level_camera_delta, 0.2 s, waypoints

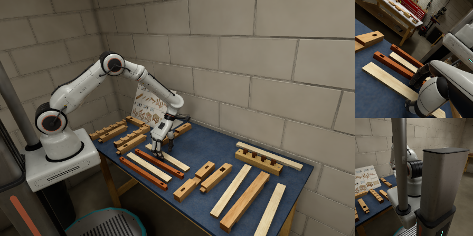R -147 762 1008, -1 100 0, -72 -1 -70, 48, tips 22 32 177, 34 101 178, 9 101 178, -14 57 94, -30 55 84. Base. Camera 804, -5 47 88, 100 10 0

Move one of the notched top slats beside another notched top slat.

R500515500500500500499t500500500i500499500m500500500r500500500l501500501
